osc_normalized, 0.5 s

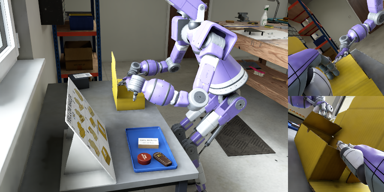R 455 -139 2, 15 51 -85, 54 68 50, 28, tips 51 105 74, 27 144 97, 4 154 102, -18 144 98. L 468 113 104, 0 -47 -88, 1 88 -47, 61, tips 15 -9 124, 24 -84 126, 7 -85 126, -10 -40 66. Base. Camera 703 1444 655, -20 -90 -39, -98 21 2

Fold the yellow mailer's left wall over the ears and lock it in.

[0.000, 0.000, 0.000, 0.000, 0.000, 0.000, 0.38, 0.000, 0.000, 0.000, 0.000, 0.000, 0.000, 0.000, 0.000, 0.000, 0.000, -0.007, 0.004, -0.001, -0.172, -0.174, 0.000, 0.000, 0.000, -0.28, 0.000, 0.000, 0.000, 0.000, 0.000, 0.000, 0.000, 0.000, 0.000, 0.000, 0.000, 0.000, 0.000, 0.000, 0.000]
